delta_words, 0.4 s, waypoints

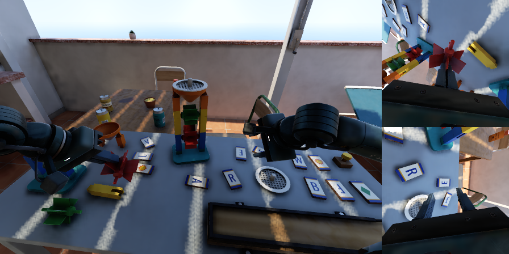R 197 312 373, -11 76 64, -12 -65 75, 53. L -204 298 296, 42 77 47, -86 51 -7, 2. Base. Head -12 34. Camera 443, 0 55 83, 100 0 0

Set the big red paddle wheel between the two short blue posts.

R down 1 L left 78 up 43 away 14 tipaway 1 ccw 26 close 2 B500500500 E501500
